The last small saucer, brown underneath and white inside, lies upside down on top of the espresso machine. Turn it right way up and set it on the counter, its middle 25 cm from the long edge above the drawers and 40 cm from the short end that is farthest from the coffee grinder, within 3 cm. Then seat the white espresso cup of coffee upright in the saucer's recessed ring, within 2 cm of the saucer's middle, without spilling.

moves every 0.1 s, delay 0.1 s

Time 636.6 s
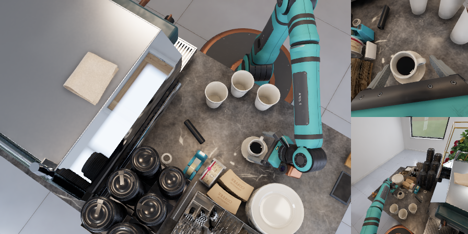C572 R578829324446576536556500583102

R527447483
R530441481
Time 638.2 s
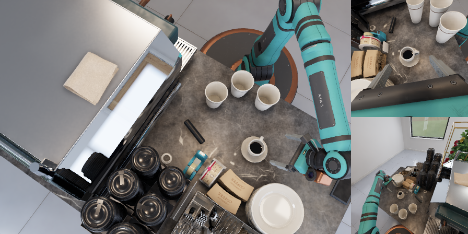C572 R591804316446576536556500583102

hold
hold
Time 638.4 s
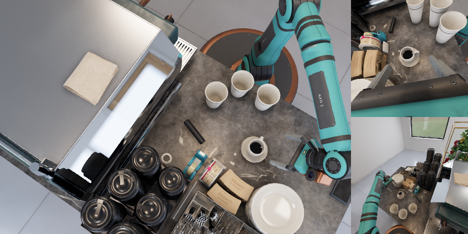C572 R591804316446576536556500583102

hold
hold
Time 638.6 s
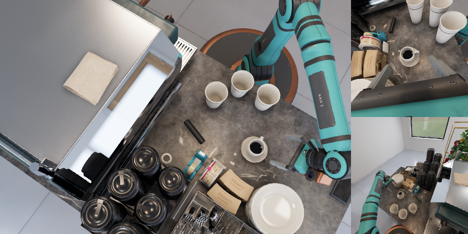C572 R591804316446576536556500583102

hold
hold
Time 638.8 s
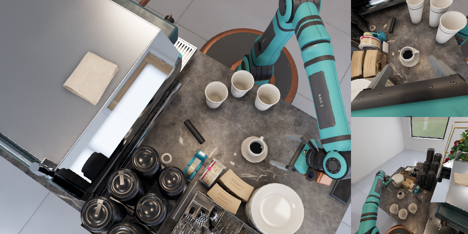C572 R591804316446576536556500583102

done
